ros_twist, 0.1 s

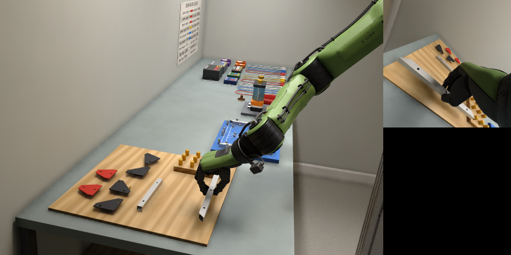R 323 -598 67, -20 -10 -97, 8 -99 9, 9, tips 15 34 124, 24 58 125, 7 58 125, -10 42 57. Base. Camera 1215 -389 592, -89 -27 -36, -32 95 7

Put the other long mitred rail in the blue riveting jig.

twist: {linear: {x: -0.001, y: -0.006, z: 0.006}, angular: {x: -0.03, y: 0.01, z: 0.06}}
gripper: {position: 0.000}
thumb: {thumb_x: 0.000, thumb_y: 0.000, thumb_z: 0.000}
index: {index_x: 0.000, index_y: 0.000, index_z: 0.000}
middle: {middle_x: 0.000, middle_y: 0.000, middle_z: 0.000}
ring: {ring_x: 0.000, ring_y: 0.000, ring_z: 0.000}
cmd_vel: {linear: {x: 0.000, y: 0.000}, angular: {z: 0.00}}
